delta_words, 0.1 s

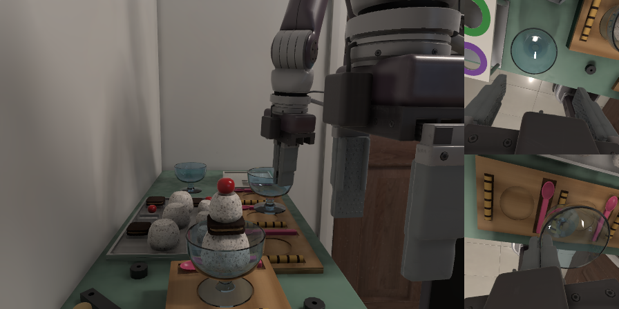R 95 149 589, -3 100 9, -42 -9 90, 6. L 115 99 241, -1 100 0, -13 0 99, 94. Base. Camera 272, 0 18 98, 100 -1 0

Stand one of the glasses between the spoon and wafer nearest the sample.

R left 2 near 31 tipaway 0 close 6 L right 0 B500500500
